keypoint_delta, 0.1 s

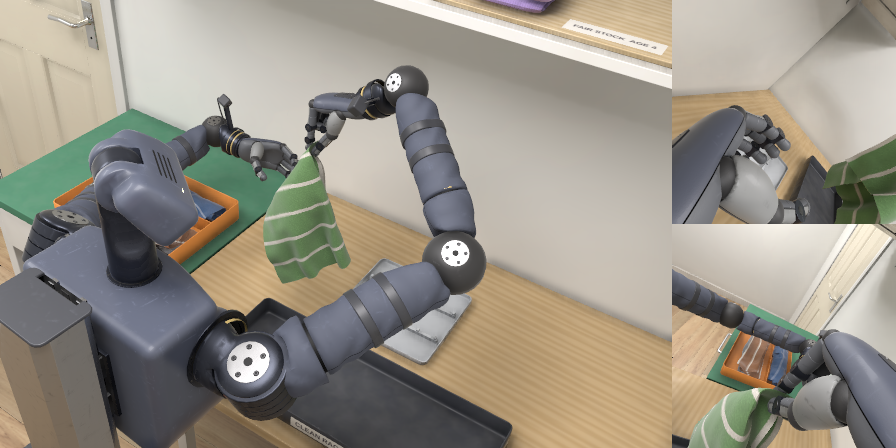R -7 736 1146, -33 94 0, -74 -26 62, 0, tips 15 39 125, 16 53 126, 6 45 62, -10 43 56, -22 42 51. L -82 933 1335, 28 9 -96, -96 0 -28, 52, tips 15 -13 125, 21 -80 125, 4 -81 125, -13 -81 122, -28 -83 109. Camera 1183, 3 62 78, 100 -5 0

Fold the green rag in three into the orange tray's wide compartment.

R499500500504501498497499503t504536482i507465480m500499501r500500500l500500500 L502500498503499501495499498t500498500i500501500m500501500r500502500l500502500
